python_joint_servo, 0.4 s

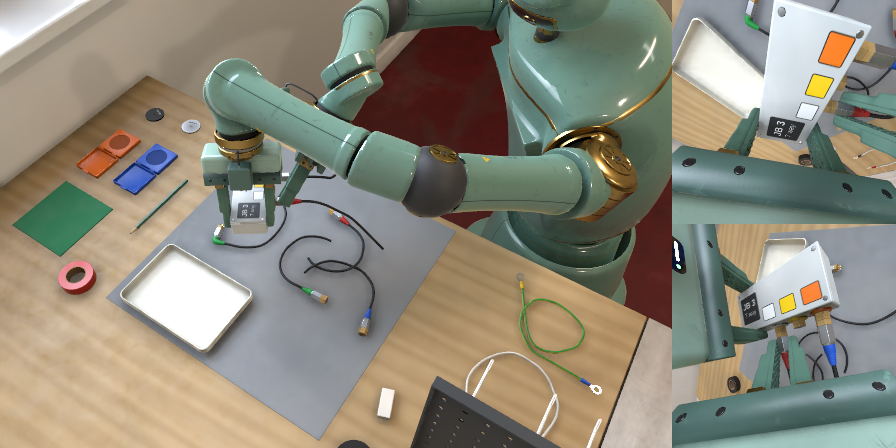R joints 124 -14 -77 64 -137 85 66, 641 221 157, 51 42 -75, -2 -87 -50, 12. L joints 138 21 -105 56 -134 135 -112, 700 260 155, 0 30 -95, -100 2 0, 55. Torso joints 80. Camera 594 825 885, -3 -60 -80, -100 5 0
right.servo_j([2.159, -0.247, -1.348, 1.124, -2.400, 1.479, 1.155])
right.gripper.move(0.012)
left.servo_j([2.411, 0.373, -1.835, 0.972, -2.342, 2.360, -1.955])
left.gripper.move(0.055)
torso.move(0.080)

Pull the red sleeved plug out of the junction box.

right.servo_j([2.164, -0.233, -1.353, 1.189, -2.411, 1.500, 1.196])
right.gripper.move(0.000)
left.servo_j([2.411, 0.372, -1.833, 0.969, -2.341, 2.360, -1.954])
left.gripper.move(0.045)
